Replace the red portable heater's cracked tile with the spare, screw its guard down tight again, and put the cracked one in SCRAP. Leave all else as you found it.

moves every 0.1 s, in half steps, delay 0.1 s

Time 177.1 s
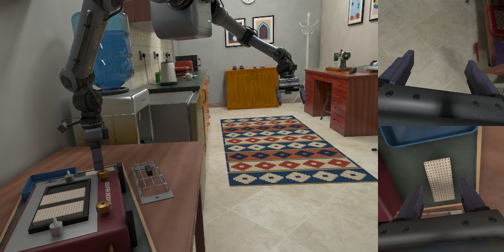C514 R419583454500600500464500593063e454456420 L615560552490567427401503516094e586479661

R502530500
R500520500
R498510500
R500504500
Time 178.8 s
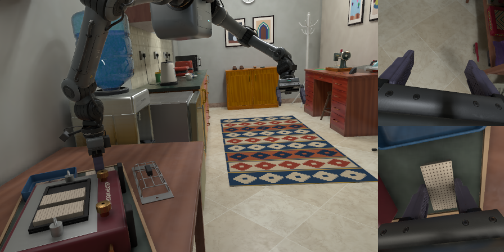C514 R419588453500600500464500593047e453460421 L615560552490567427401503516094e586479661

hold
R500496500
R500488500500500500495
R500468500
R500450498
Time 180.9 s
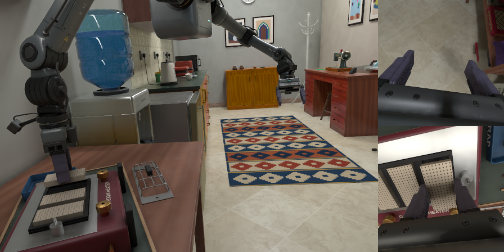C514 R417568402500600500468500595046e459438416 L615560552490567427401503516094e586479661

R500508500
hold
hold
hold
R500502500
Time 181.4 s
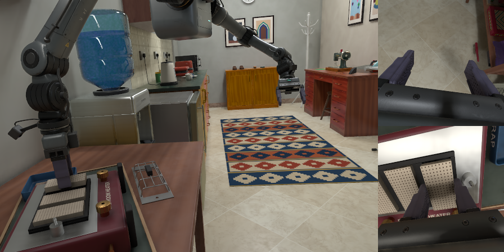C514 R417570402500600500468500595046e459438416 L615560552490567427401503516094e586479661

R500504500
R500508500
R500510500
R500512500
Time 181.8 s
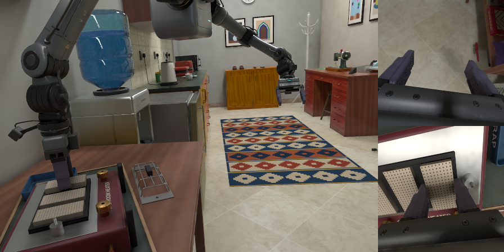C514 R417571402500600500468500595046e459439416 L615560552490567427401503516094e586479661

R500510500
R500506500
hold
R500504500
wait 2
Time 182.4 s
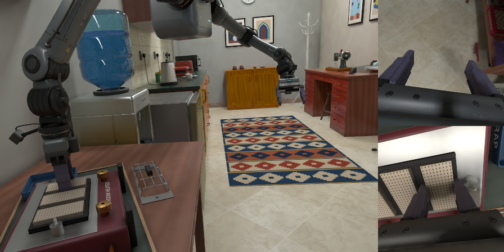C514 R417573402500600500468500595046e459441416 L615560552490567427401503516094e586479661

R500504500500500500510
R500504500500500500506
hold
hold
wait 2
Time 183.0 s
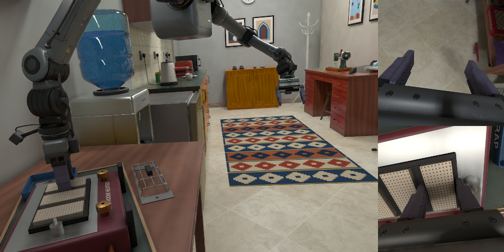C514 R417573402500600500468500595052e458441416 L615560552490567427401503516094e586479661

R500498500
R500494500
R500482502500498500500
R503468504498496500500
R513462512496488499500
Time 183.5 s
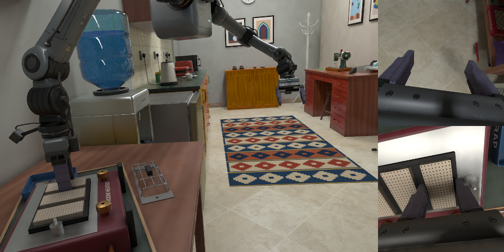C514 R417570402500600500467500595052e459438416 L615560552490567427401503516094e586479661

R527464523493474497500
R540472537491460498500
R553484548489448498500
R560494555486442501500
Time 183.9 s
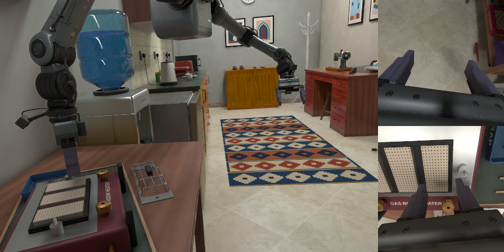C514 R422564407502600495451505587052e461430416 L615560552490567427401503516094e586479661

R560496555486442501500
R560498555486440503500
R560506555485440505500
R562518554483442506500
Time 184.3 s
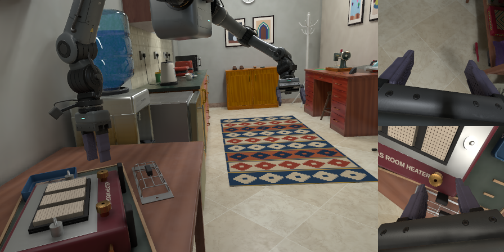C514 R437563421505599485415512551052e463427416 L614560552490567427401503516094e586479661

R560530555483442506500
R560536555483440508500
R560540555482442510500
R558540553482444512500
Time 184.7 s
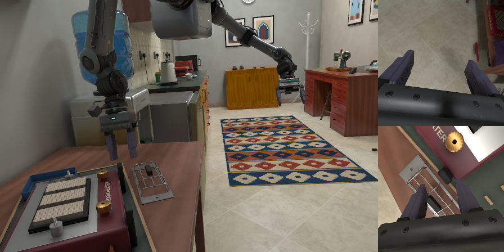C514 R449568431508597476402512513052e461435415 L614560552490567427401503516094e586479661

R555538550484448511500
R545528540486458509500
R528518527489472506500
R515510513495486505500
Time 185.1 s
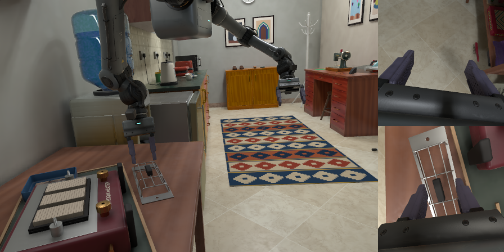C514 R461576443511594467404502473052e457453418 L615560552490567427401503516094e586479661

R505504503498494502500
R502502500
hold
R500500500
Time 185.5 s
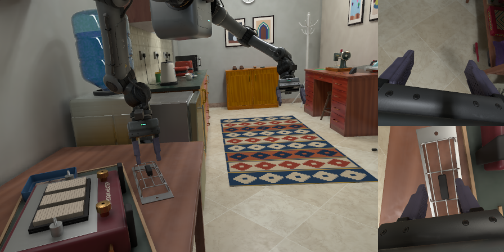C514 R463577444511593466405500468052e457454418 L615560552490567427401503516094e586479661

R500502498500500500482
R497510496500502500500
R498520498
R498526498
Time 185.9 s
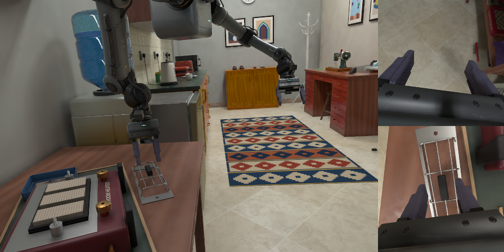C514 R462579443511593466405500469042e457456418 L615560552490567427401503516094e586479661

R498526498
R498518500
R498510500
R500504500500502500500
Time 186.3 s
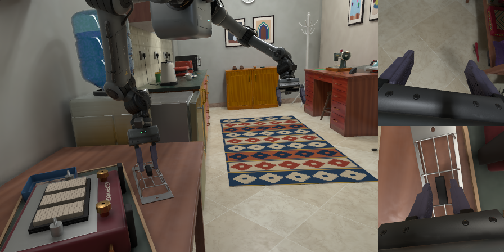C514 R462584443511593466405500469034e456459419 L615560552490567427401503516094e586479661

hold
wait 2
R498500500500500500466
hold
hold
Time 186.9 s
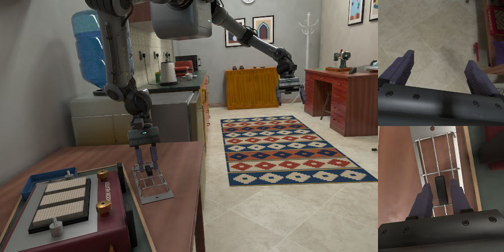C514 R462584443511593466405500470034e456459419 L615560552490567427401503516094e586479661

hold
hold
hold
hold
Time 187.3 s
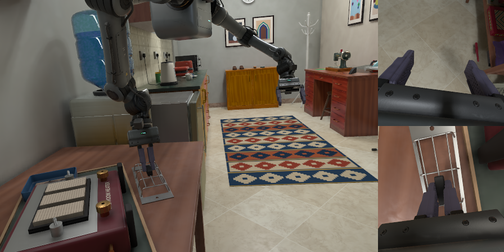C514 R462584443511593466405500470016e456459419 L615560552490567427401503516094e586479661

hold
R500496500
R500490500
R500474500
R500454498
R497430496
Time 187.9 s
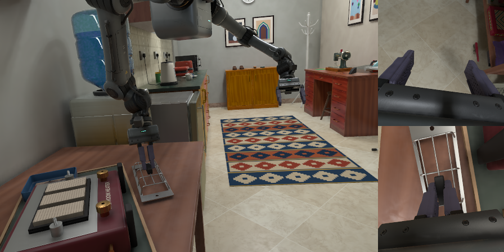C514 R462582444511593466405500470016e457457419 L615560552490567427401503516094e586479661

R497410495
R491406486
R482418473
R470440453
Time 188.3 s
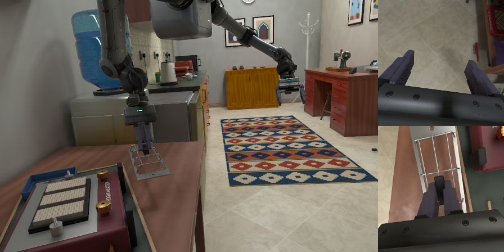C514 R460561441511593466405500470016e461437415 L615560552490567427401503516094e586479661

R456464434500498500500
R445482422
R439492415
R439496411
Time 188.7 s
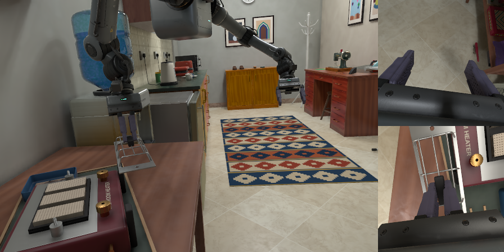C514 R452555429511593466405500469016e464428415 L615560552490567427401503516094e586479661

R436496409
R437496411
R437496411
R439498413
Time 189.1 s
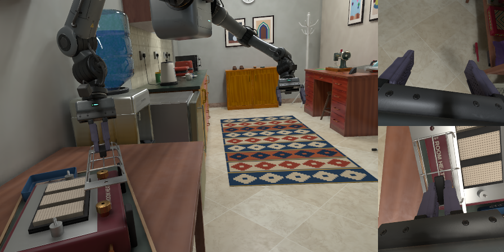C514 R438554409511594466405500469016e466425415 L615560552490567427401503516094e586479661

R441498414498498500500
R450502427
R462508443
R476512464
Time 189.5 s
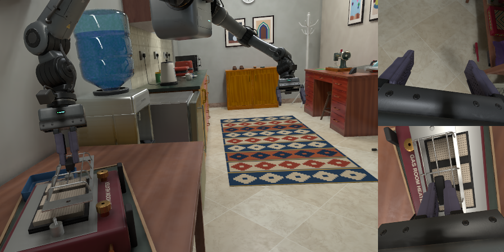C514 R426554390512593466405500468016e463430415 L615560552490567427401503516094e586479661

R489512486
R495508497
hold
R500500500
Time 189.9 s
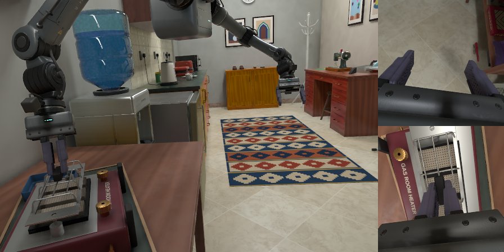C514 R422557386511593466405500468016e461435415 L615560552490567427401503516094e586479661

hold
hold
R500500500
R500502500
R500506500
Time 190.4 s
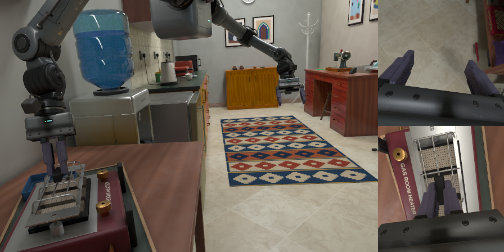C514 R422558386511593466405500468016e461435415 L615560552490567427401503516094e586479661

R500508500
R500510500
R500510500
R500510500
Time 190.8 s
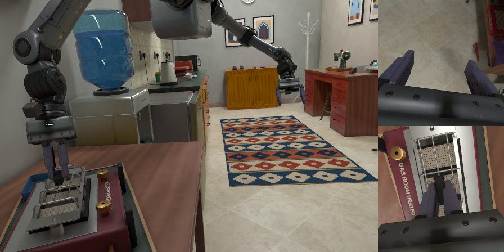C514 R423560386512593466405500468016e461436415 L615560552490567427401503516094e586479661

R500510500
R500506500
R500502498
R500502498
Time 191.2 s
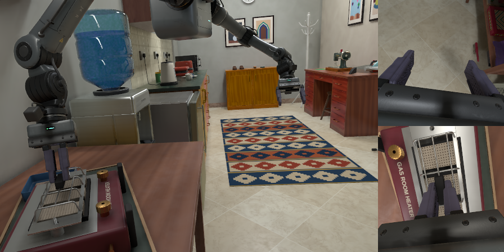C514 R423562386511593466405500468016e460438416 L615560552490567427401503516094e586479661

hold
hold
R500502500500500500524
hold
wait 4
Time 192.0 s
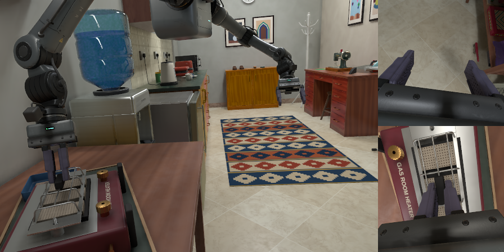C514 R422562385511593466405500468031e460438416 L615560552490567427401503516094e586479661

hold
hold
R502496500
R502488500
R509480496504500501500
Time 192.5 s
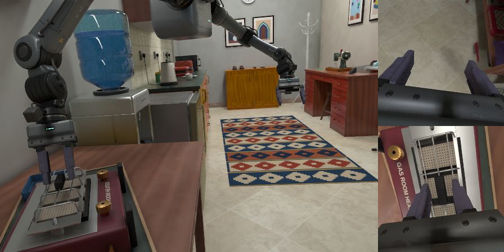C514 R423561385511593466405500468040e460438416 L615560552490567427401503516094e586479661

R522474489511500502500
R544480477515500505500
R561496469522500508500
R569508467526500509500
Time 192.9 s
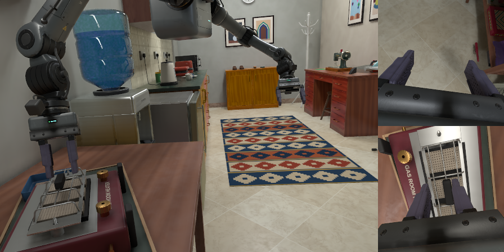C514 R428557383509596472405500468040e464430415 L614560552490567427401503516094e586479661

R567514468526500509500
R561518469522500508500
R556520472520500506500
R545518479517500505500
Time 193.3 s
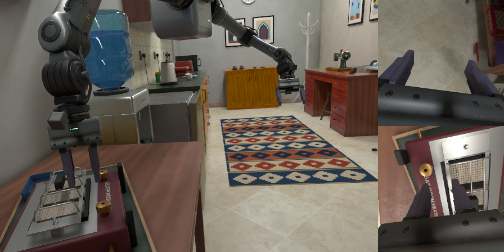C514 R442560376504599490405500468040e467426415 L615560552490567427401503516094e586479661

R530512486511500504500
R517506492507500503500
hold
hold
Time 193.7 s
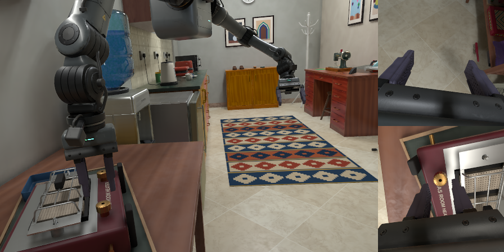C514 R450563373501600500405501468040e467429414 L615560552490567427401503516094e586479661

hold
hold
R500508500
R500516500
R500526500
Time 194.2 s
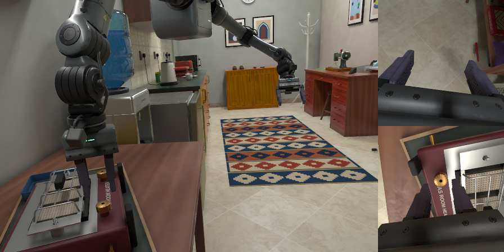C514 R450563372501600500405501468040e467430414 L615560552490567427401503516094e586479661

R500532500
R500532500
R500526500
R500518500
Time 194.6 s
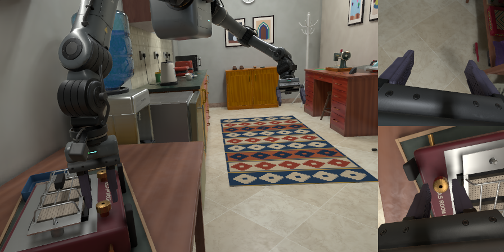C514 R450570372501600501405501468040e465436414 L615560552490567427401503516094e586479661

R500510500
hold
hold
R500500500500500500478
hold
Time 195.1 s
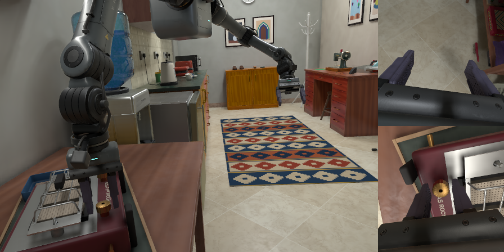C514 R450572372501600500405501468040e464438414 L615560552490567427401503516094e586479661

hold
hold
hold
hold
R500498500
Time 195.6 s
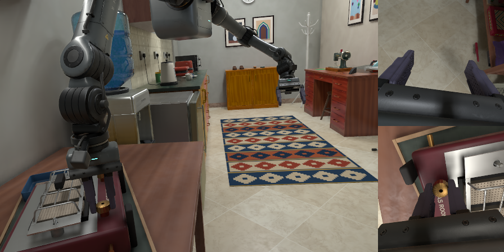C514 R450572372501600500405501468027e464438414 L615560552490567427401503516094e586479661

R500490500
R500478500
R497458496
R493444493500498500500
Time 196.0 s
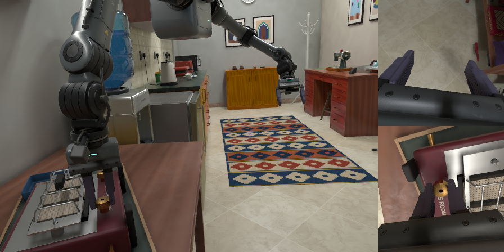C514 R450567373500600500405501468027e466434414 L615560552490567427401503516094e586479661

R478450480500492500500
R461466469500486500500
R442482459500478500500
R433494451500474500500
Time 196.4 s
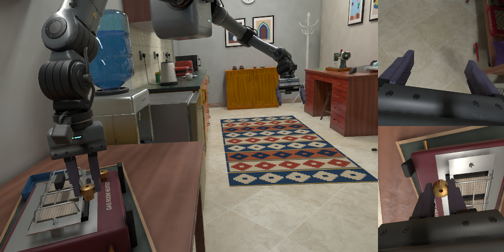C514 R442559366500600500409501458027e466432414 L615560552490567427401503516094e586479661

R440506455500478500500
R456512466498484500500
R476514483498490500500
R491510494
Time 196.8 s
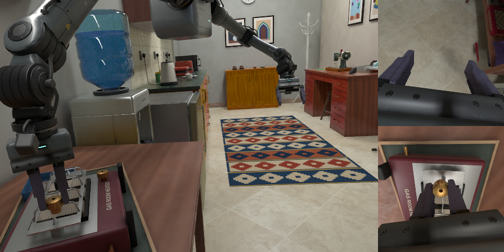C514 R432561359500600500415501447027e462442415 L614560552490567427401503516094e586479661

R498506498
hold
hold
hold
R502502498
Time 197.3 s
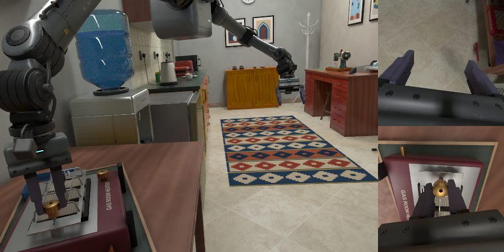C514 R432562359500600500415500447027e461444415 L615560552490567427401503516094e586479661

R502506498
R500510500
R500514500
R500512500
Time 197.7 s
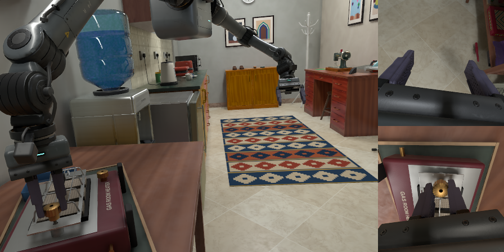C514 R432564358500600500415500447027e460446416 L615560552490567427401503516094e586479661

R500508500500502500500
R500504500500516500500
R500502500500530500500
R500502500500536500500
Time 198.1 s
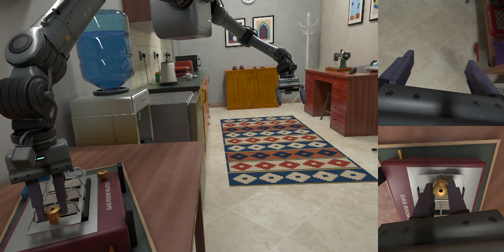C514 R432565358500600500411500454027e460447416 L615560552490567427401503516094e586479661

R500502500500536500500
R500502500500536500500
R500502500500536500500
R500502498500522500500
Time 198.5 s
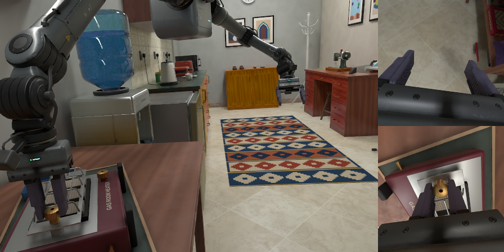C514 R432565358500600500402500479027e460447416 L615560552490567427401503516094e586479661

R500502498500508500500
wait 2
R500504500500500500510
R500504500500500500508
hold
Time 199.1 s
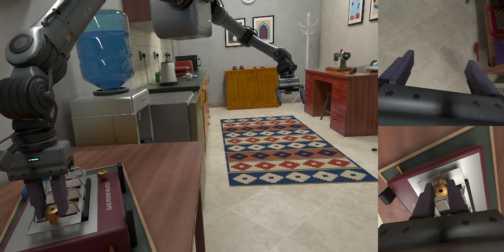C514 R432565358500600500401500485027e460447416 L615560552490567427401503516094e586479661

hold
hold
hold
R500494500
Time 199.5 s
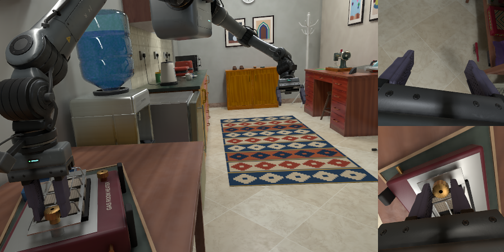C514 R432566358500600500401500485035e460448416 L615560552490567427401503516094e586479661

R500486500
R500480498
R500476498
R500482502
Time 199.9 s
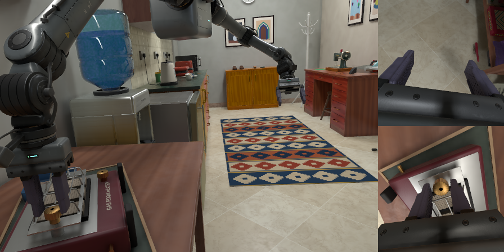C514 R432563358500600500401500485035e461445415 L615560552490567427401503516094e586479661

hold
hold
R500500500
hold
R500500500500500500473
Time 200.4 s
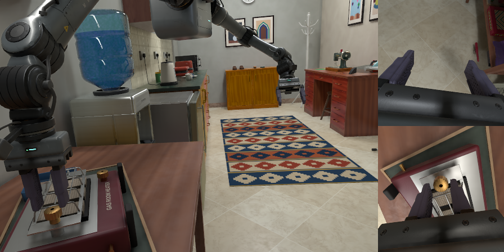C514 R432561358500600500401500486035e461443415 L615560552490567427401503516094e586479661

hold
hold
hold
hold
hold
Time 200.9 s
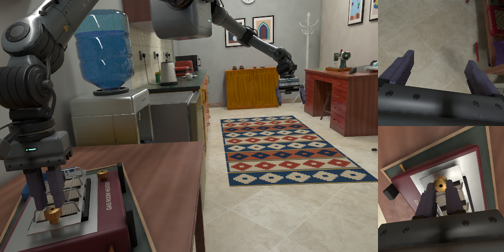C514 R432561358500600500401500486013e461443415 L615560552490567427401503516094e586479661

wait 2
R500502500
R500508500
R500514500
R500516502
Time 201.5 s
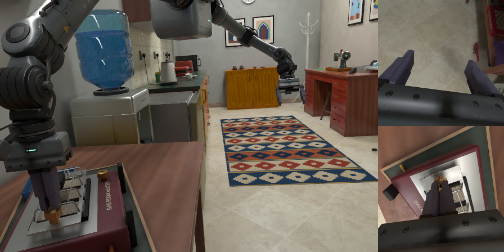C514 R432562358500600500401500485006e461444415 L615560552490567427401503516094e586479661

R498512502500524500500
R501512504500568500500
R501514504500598500500
R501514504500606500500
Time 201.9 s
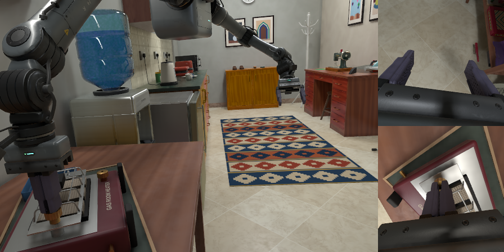C514 R432562358500600500400500509006e461444415 L614561552490567427401503516094e586479661

R501512504500608500500
R501512504500608500500
R501512504500608500500
R501512504500608500500
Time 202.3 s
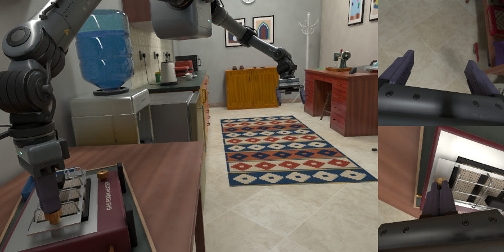C514 R431563358500600500445500584006e460445415 L614561552490567427401503516094e586479661

R501512504500608500500
R501512504500610500500
R501512504500610500500
R501512504500608500500
